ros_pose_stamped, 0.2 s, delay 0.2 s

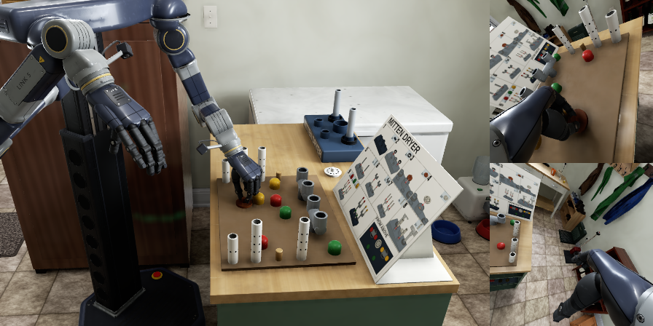R 464 -363 370, 0 0 -100, 100 0 0, 96, tips 15 -12 123, 21 106 124, 4 106 125, -13 107 122, -28 104 102. L 448 62 34, 0 0 -100, -99 15 0, 2, tips 15 -33 124, 16 -57 125, 6 -44 73, -10 -40 65, -21 -40 58. Base. Camera 1016 -884 756, -45 75 -48, 86 52 1
right_pose: {position: {x: 0.4642, y: -0.3627, z: 0.3700}, orientation: {x: -0.707, y: -0.707, z: 0.000, w: 0.001}}
right_gripper: {position: 0.0960}
right_thumb: {thumb_x: 0.0150, thumb_y: -0.0120, thumb_z: 0.1231}
right_index: {index_x: 0.0211, index_y: 0.1057, index_z: 0.1242}
right_middle: {middle_x: 0.0040, middle_y: 0.1063, middle_z: 0.1253}
right_ring: {ring_x: -0.0125, ring_y: 0.1067, ring_z: 0.1216}
right_little: {little_x: -0.0281, little_y: 0.1044, little_z: 0.1022}
left_pose: {position: {x: 0.4485, y: 0.0625, z: 0.0341}, orientation: {x: -0.651, y: 0.759, z: 0.001, w: 0.000}}
left_gripper: {position: 0.0021}
left_thumb: {thumb_x: 0.0150, thumb_y: -0.0330, thumb_z: 0.1245}
left_index: {index_x: 0.0160, index_y: -0.0566, index_z: 0.1255}
left_middle: {middle_x: 0.0063, middle_y: -0.0437, middle_z: 0.0726}
left_ring: {ring_x: -0.0100, ring_y: -0.0404, ring_z: 0.0645}
left_little: {little_x: -0.0214, little_y: -0.0396, little_z: 0.0583}
base: {forward: 0.0000, left: 0.0000, turn_left: 0.000}

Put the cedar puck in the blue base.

right_pose: {position: {x: 0.4642, y: -0.3626, z: 0.3700}, orientation: {x: -0.707, y: -0.707, z: 0.000, w: 0.001}}
left_pose: {position: {x: 0.4486, y: 0.0633, z: 0.0485}, orientation: {x: -0.651, y: 0.759, z: 0.001, w: 0.000}}
left_gripper: {position: 0.0000}
left_thumb: {thumb_x: 0.0169, thumb_y: -0.0525, thumb_z: 0.1177}
left_index: {index_x: 0.0189, index_y: -0.0391, index_z: 0.1178}
left_middle: {middle_x: 0.0063, middle_y: -0.0437, middle_z: 0.0687}
left_ring: {ring_x: -0.0100, ring_y: -0.0403, ring_z: 0.0606}
left_little: {little_x: -0.0203, little_y: -0.0406, little_z: 0.0545}
base: {forward: 0.0000, left: -0.0003, turn_left: 0.000}
